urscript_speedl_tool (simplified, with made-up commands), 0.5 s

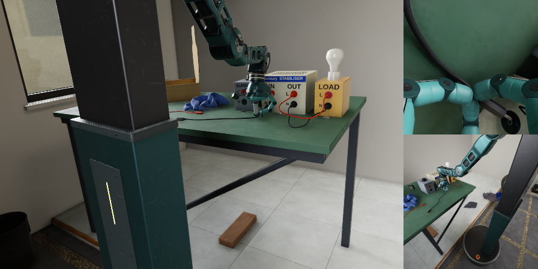R 234 295 1179, 25 89 37, 50 -45 74, 0, tips 0 -7 134, 10 6 137, -6 4 137. Base. Camera 305, -2 30 95, 100 8 0

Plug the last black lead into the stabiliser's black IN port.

speedl(in_tool([-0.012, 0.003, 0.005, -0.01, 0.01, -0.02]), a=5)
rq_move(236)
set_thumb([0.000, 0.000, 0.000])
set_index([0.000, 0.000, 0.000])
set_middle([0.000, 0.000, 0.000])
set_base([0.000, 0.000, 0.000])
